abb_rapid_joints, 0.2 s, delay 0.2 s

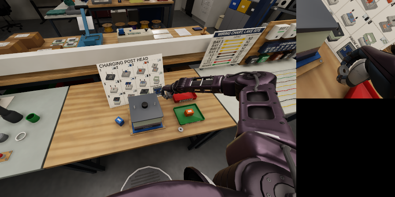R joints 84 51 -119 87 62 -22 36, 555 -235 76, 0 0 -100, 93 36 0, 23, tips 13 22 104, 20 56 105, 5 58 105, -8 36 47, -18 35 43. Torso joints 726. Base. Head -13 52. Camera 125 -20 641, 61 -13 -78, -22 -98 0
MoveAbsJ [84.0,51.4,-119.1,86.8,62.3,-22.4,36.4], vmax, fine, tool0;
g_MoveTo 22.9;
Set_thumb [12.8,21.5,104.3];
Set_index [20.4,56.2,105.1];
Set_middle [5.1,57.8,105.3];
Set_ring [-8.2,36.3,46.7];
Set_little [-18.5,35.0,42.8];
Set_torso [726.5];
Set_base [0.0,0.0,0.0];
Set_head [-12.7,51.5];

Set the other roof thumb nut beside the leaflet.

MoveAbsJ [73.2,47.2,-115.0,77.9,53.3,-17.6,42.5], vmax, fine, tool0;
g_MoveTo 8.3;
Set_thumb [14.3,35.1,100.9];
Set_index [19.3,51.0,104.3];
Set_middle [4.9,52.4,103.5];
Set_ring [-8.2,36.4,46.4];
Set_little [-18.2,34.9,43.0];
Set_base [0.1,-0.1,0.0];
